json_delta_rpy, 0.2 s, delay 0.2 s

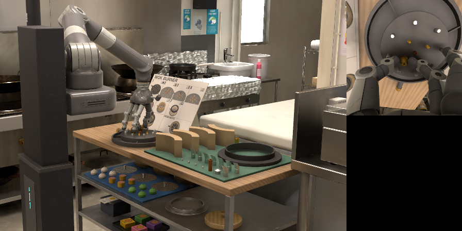R 498 305 73, -4 -1 -100, -94 -33 4, 18, tips 0 -23 175, 30 94 176, 0 19 178, -30 94 176. Camera -740 -1752 632, 56 80 -21, 82 -57 1

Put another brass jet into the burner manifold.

{"arm": {"position": {"x": -0.9, "y": 0.9, "z": 0.2}, "rotation": {"roll": 0.0, "pitch": 0.0, "yaw": 24.8}, "grip": 0.14, "thumb": {"thumb_x": 0.0, "thumb_y": 0.8, "thumb_z": 0.5}, "index": {"index_x": 0.0, "index_y": 8.6, "index_z": -4.3}, "middle": {"middle_x": 0.0, "middle_y": 1.9, "middle_z": 0.7}, "ring": {"ring_x": 0.0, "ring_y": 8.5, "ring_z": -4.7}}}
